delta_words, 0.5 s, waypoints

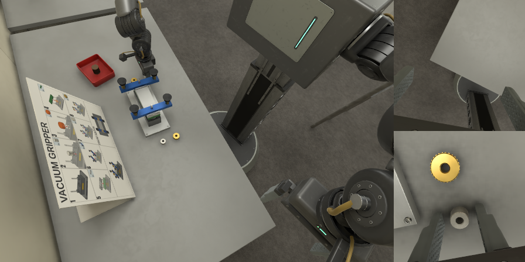R -137 826 677, 0 100 0, -46 0 89, 39. L 226 406 23, 0 100 0, -68 0 73, 110. Base. Camera 840, 11 89 44, 99 -12 0

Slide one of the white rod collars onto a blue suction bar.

R up 6 tipaway 0 close 26 L right 0 B500500500
